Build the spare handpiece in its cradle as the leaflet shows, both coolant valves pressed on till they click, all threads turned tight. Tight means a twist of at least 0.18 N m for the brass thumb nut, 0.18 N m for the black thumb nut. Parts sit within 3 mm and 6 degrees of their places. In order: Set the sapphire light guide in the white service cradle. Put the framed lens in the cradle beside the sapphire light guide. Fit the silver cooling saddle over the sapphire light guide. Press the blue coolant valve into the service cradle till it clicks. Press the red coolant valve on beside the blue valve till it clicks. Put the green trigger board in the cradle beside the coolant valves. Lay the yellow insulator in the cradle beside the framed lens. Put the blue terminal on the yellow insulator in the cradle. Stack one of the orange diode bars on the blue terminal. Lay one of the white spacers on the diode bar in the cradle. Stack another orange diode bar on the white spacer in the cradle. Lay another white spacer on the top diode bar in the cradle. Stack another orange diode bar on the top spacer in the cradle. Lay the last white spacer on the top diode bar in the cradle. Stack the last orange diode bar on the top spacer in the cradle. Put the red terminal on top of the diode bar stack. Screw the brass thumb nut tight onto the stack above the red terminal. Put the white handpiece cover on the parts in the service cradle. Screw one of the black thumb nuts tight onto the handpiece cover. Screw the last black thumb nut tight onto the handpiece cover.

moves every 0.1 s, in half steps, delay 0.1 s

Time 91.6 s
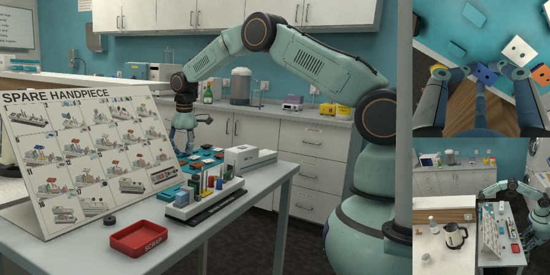C512 R485578537503600508451508413028t500481646i521510647m479511647e539477477

R503450482t500496502i496502500m504501500
R506434466502500499500t500496502m505501500
R506456473i495502500m506501500
R503486490i494501499
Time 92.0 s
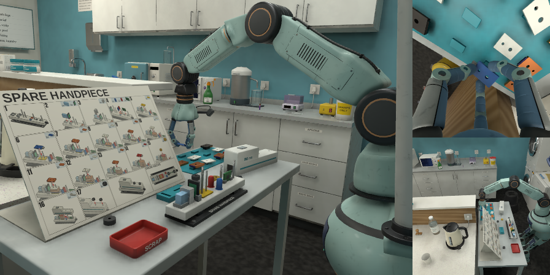C512 R485568533502600509451509414028t500481646i521510647m478511647e542470473

Rm507499498
Ri493499498m507499498
Ri492498497m508499498
R501500498m509498497
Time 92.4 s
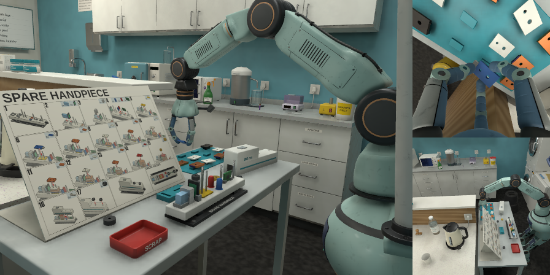C512 R486566532503600509451510414030t500480647i521512648m479511648e542468472

Ri491498497
Ri491498497m510498497
Rt500501499i493498497m508498497
Rt500505498i490495496m510495496
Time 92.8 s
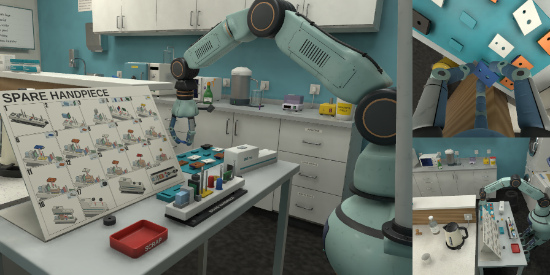C512 R486566532503600509451510414029t500480647i521511648m479511648e542468472

Rt500508497i487493494m513493494
hold
hold
hold
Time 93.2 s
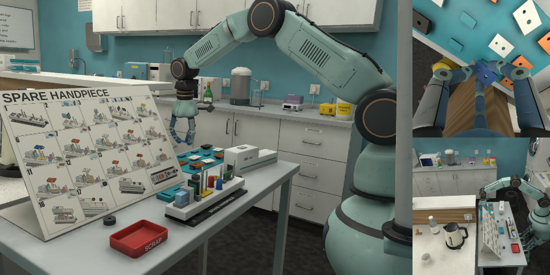C512 R486566532503600509451510414022t500486644i521507647m480507647e542468472

hold
hold
R496510499512502493500
R492522498525506484500
R487536494536508475500
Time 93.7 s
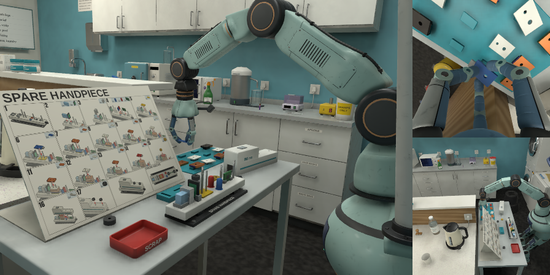C512 R486567532505599513450513414021t500488644i521507647m480506647e541469471

R483542493543508473500
R487536496532506482500
R492526498517502492500
R500514500
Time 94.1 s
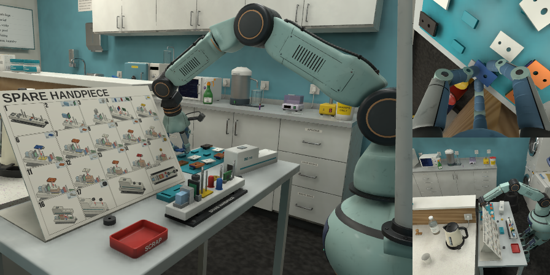C512 R483575531522591536451542424021t500488644i521507647m480506647e532475466

hold
hold
hold
R500502500
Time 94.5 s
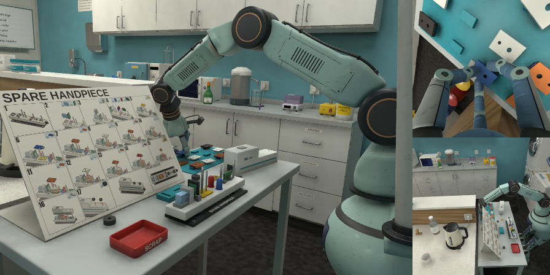C512 R484576532523589539451545425021t500488644i521507647m480506647e531476466

R498504501
R498506501502500499500
R498506501
hold
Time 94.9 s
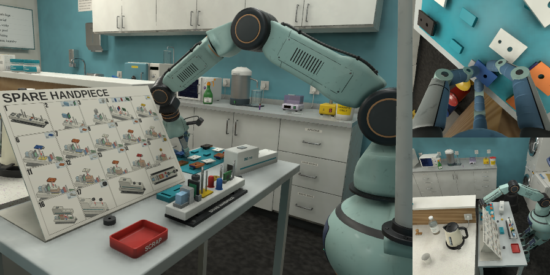C512 R483577532523589539451546426021t500488644i521507647m480506647e531477466

R500502500
hold
hold
R503498505i488497495m512497495
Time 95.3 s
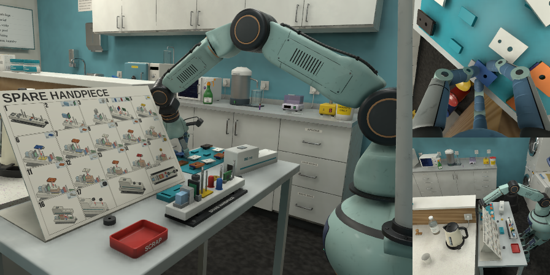C512 R483578532523589539451546426021t500488644i521506646m480506647e531478466

R506496508t500498500i490498496m510498496
R504496507t500491502i497502498m503502498
R501498502t500486503i503506500m497506500
Rt500486502i504506500m495507500
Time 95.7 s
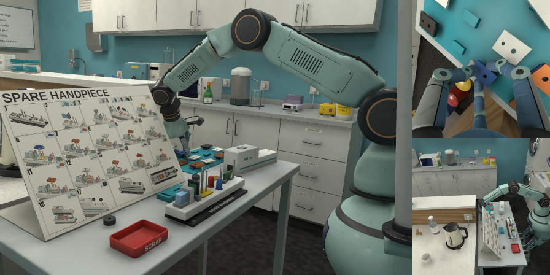C512 R484577533523589539451546426025t500483645i521507646m479507646e531477467

Rt500491501i504507500m496507500
Ri502505500
Ri501503500
hold
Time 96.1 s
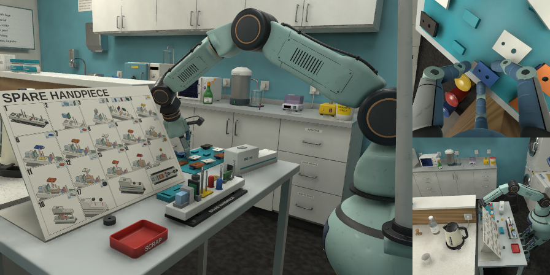C512 R484577533523589539451546426040t500472646i525513646m475514646e531477466

Ri501501501
Ri501502501
hold
Ri501502501m500499500
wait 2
R503498505496500501500
R507496512493502502500i501503501
R510496517491504504500i501502501
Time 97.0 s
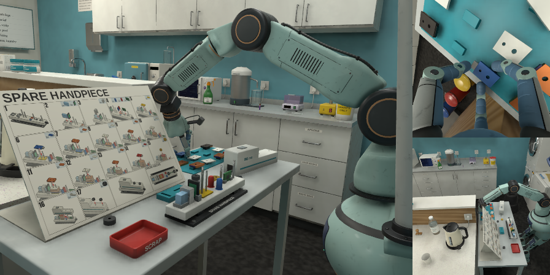C512 R484577534523590538451544425042t500472646i525515647m475514646e531477467

R511498518488504505500i500499500
R509502513491504504500
R504504507495502503500
hold
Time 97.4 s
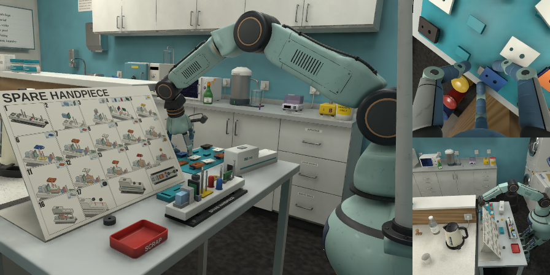C512 R486577536522592531448538424042t500472646i525515647m475514646e533478470

R500502500
Rt500501500i497499499m501500500
Rt500504501i495497500m508496501
Rm504498501
Rt500504500i496498500m504498500
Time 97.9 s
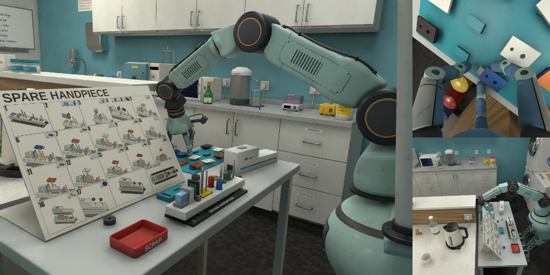C512 R486577537521593530448537423036t500474647i523513647m477513647e533478471

Rt500506500i499500500m501500500
Rt500504499i495498498m506497498
Rt500506497i490495495m511494495
Rt500508495i485492492m516491492
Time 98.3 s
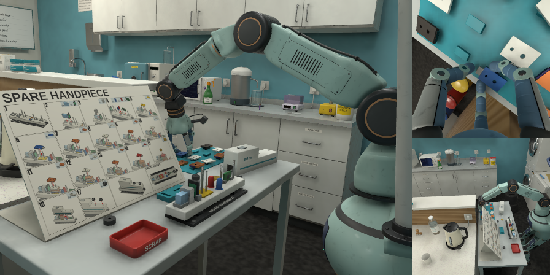C512 R486577537521593530448537423030t500479646i522512647m479511647e533478471

Rt500508496i484492493m517492492
hold
Rm515497494
hold
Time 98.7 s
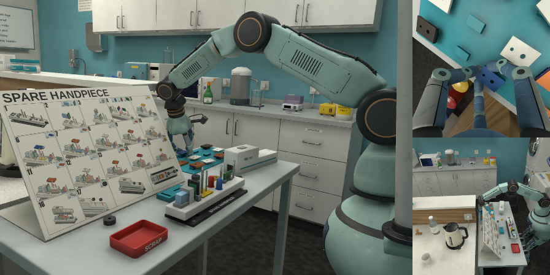C512 R486577537521593530448537423021t500486642i521507645m481505645e533478471

hold
R501488498
R501472496
R503450482
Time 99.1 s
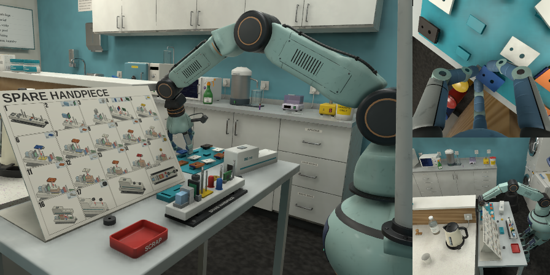C512 R486576536521593530448537423021t500486643i521507646m480505645e534478470

R506436464
R510438438501500498500
R515450415
R518468401
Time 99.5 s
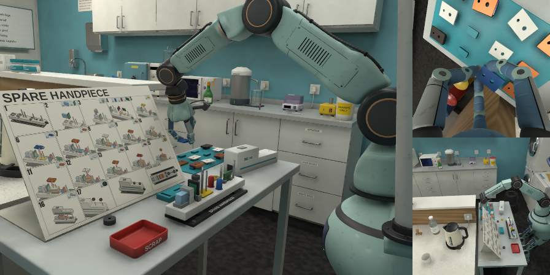C512 R488563526522593531448538423021t500486643i521507646m480505645e537467465

R520480397
R518486397499500498500
R518486397
R518486395499500498500
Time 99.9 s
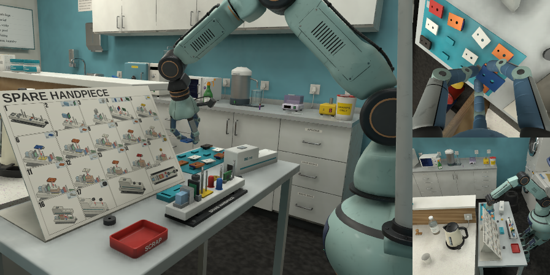C512 R491559507522592531448538423021t500486643i521507646m480505645e543455453

R518486395i484497493
R518488395501500498500
R519488393
R517488392499500498500
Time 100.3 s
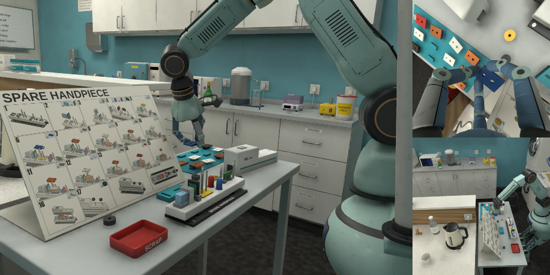C512 R496556484523592532449539424021t500486643i521507645m480505645e548447442

R518486395i484497494
R518486395
R518486395
R519488393499500498500
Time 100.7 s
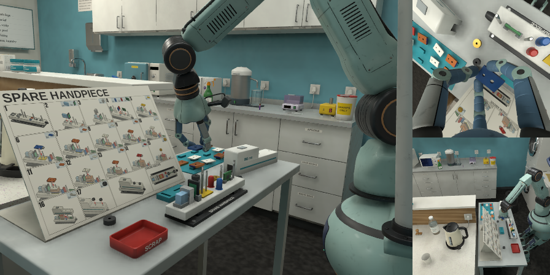C512 R500552458523592532449540424021t500486643i521507645m480505645e553442433

R518488395
R516494403
R514502417
R508512444
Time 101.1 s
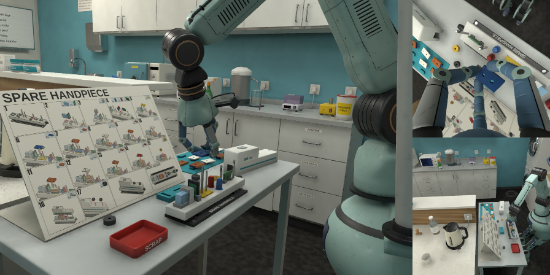C512 R504551437524591533450541424021t500486643i521507645m480505645e556439426

R505516470
R501510490
R501504498
hold
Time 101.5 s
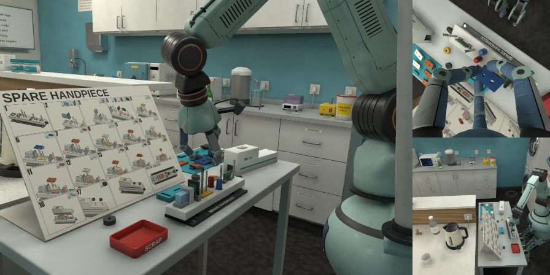C512 R505553431524591532450540424021t500486643i521507645m480505645e555440423

hold
hold
R498504499
R499508498500498500500
R499508498
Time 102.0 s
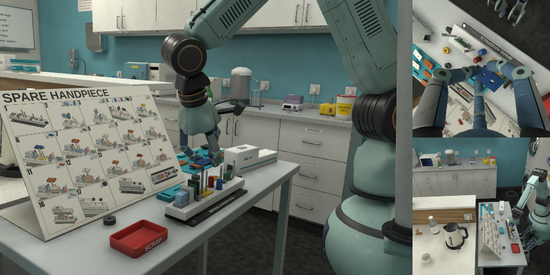C512 R505554431524591532450540423021t500486643i521507645m480505645e555440423

R500506500
R500506500
R500504500
R500504500
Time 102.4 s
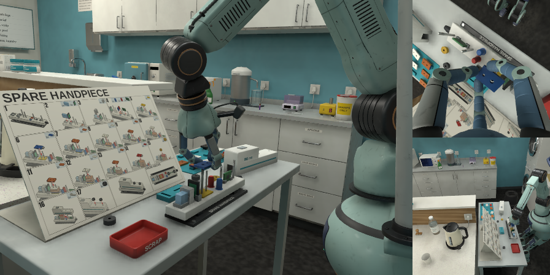C512 R505555431524591532451540423021t500486643i521507645m480505645e554440423

R500504500
R500506500
R500510500
R500512500
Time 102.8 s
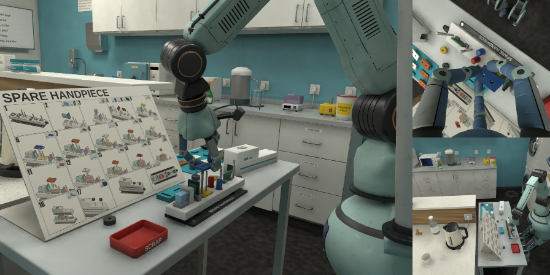C512 R505556431524591532451540423021t500486643i521507645m480505645e553441423

R500510500
R500508500502500501500
R500508500
R500508500
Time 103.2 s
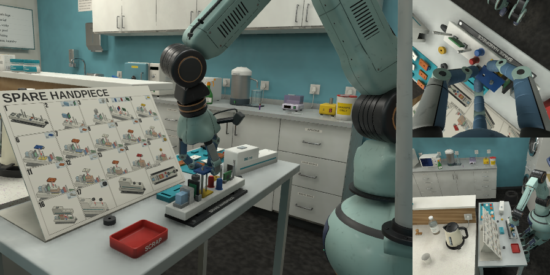C512 R505558431524591533450541423021t500486643i521507645m480505645e552442422

R500506500
R500508500
R500510500i483498493
R500512500
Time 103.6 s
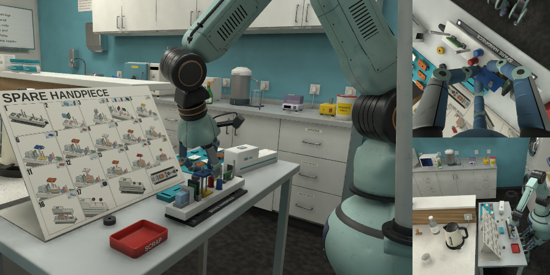C512 R505560431524591533450541423021t500486643i521507645m480505645e551442422

R500512500
R500512500i484497493
R500510500
R500510500
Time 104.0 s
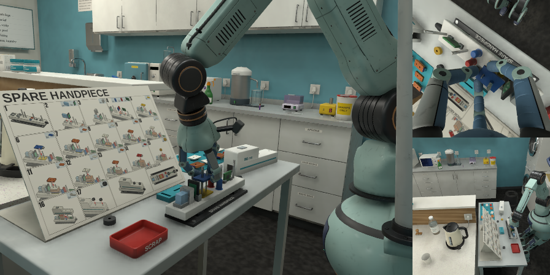C512 R505563431524591533451541423021t500486643i521507645m480505645e549443422

R500510500
R500512500
R500512500
R500512500m515499494
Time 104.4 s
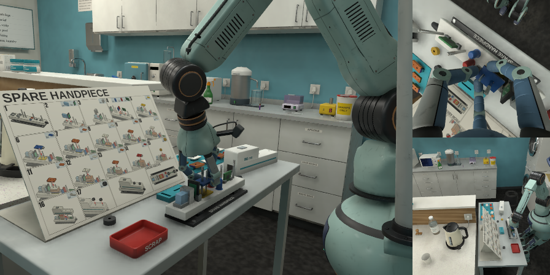C512 R505565431524591533450541423021t500486643i521507645m480505645e548444422

R500510500
R500510500
R500510500
R500512500
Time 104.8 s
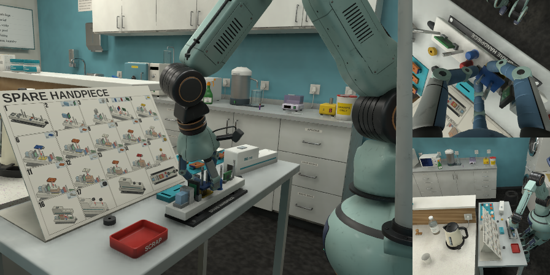C512 R505568431524591533450541423021t500486643i521507645m480505645e546445422

R500512500
R500510500
R500508500
hold
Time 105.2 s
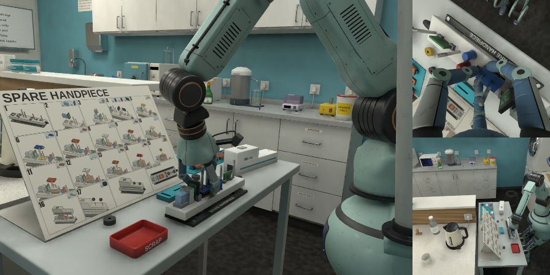C512 R505570431524591533450541423021t500486643i521507645m480505645e545446421

R500502500
R500500500m515499495
hold
hold
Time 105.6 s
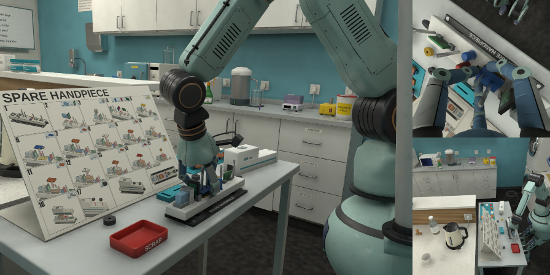C512 R505570431524591533450541423021t500486643i520507645m480505645e544446421

hold
Ri485497494
hold
R498498499t500501499i491498497m509499497
R497496495t500501500i499500500m501500500
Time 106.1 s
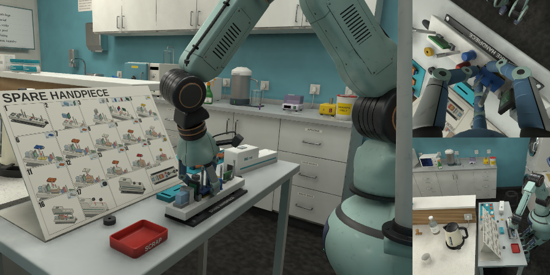C512 R505570431524591533450541423021t500486643i520507645m480505645e544446421

R495494494t500498500i502501500m498501500
Rt500496500i503503500m497502500
hold
hold
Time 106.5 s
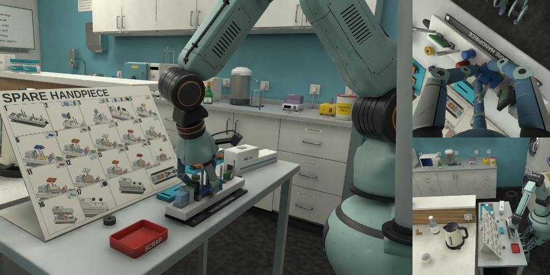C512 R504569430524591533450541423027t500483643i523508645m477506646e545446421

Rt500496501i500502500m499503500
R500496500t500494503i500503501m500505501
R500484500t500493503i500503501m500505501
R501466502t500493503i502504501m498505501
R500442506t500495501
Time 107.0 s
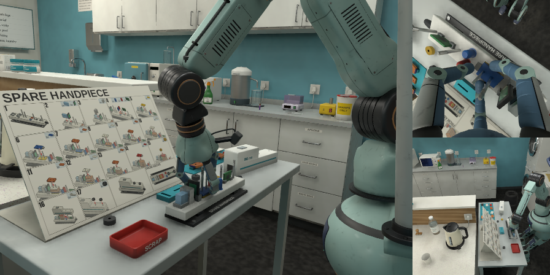C512 R504568430524591533450541423034t500477645i524511646m477511646e546446421

R498426520498500501500
R494424542495500503500t500498500
R491436568493502504500m500501500
R487462588492502506500
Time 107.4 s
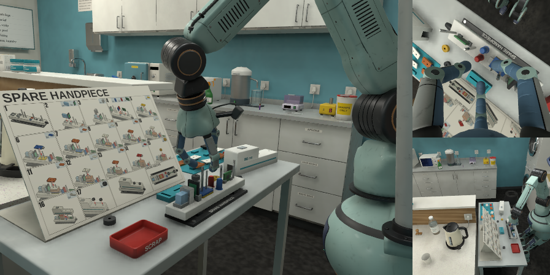C512 R503553435523592531450539422041t500472646i525514646m475514647e555440425

R483482601491500508500
R482494603490500507500
R480498605490500507500
R478500602491500508500
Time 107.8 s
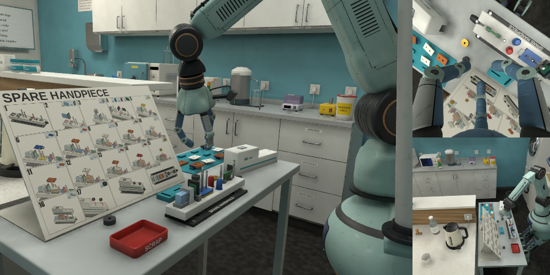C512 R501548452519595525448531421042t500471646i525514646m475514647e559438432

R473500600491500510500
R469500599491500510500
R463500599491500508500
R459500598490500507500
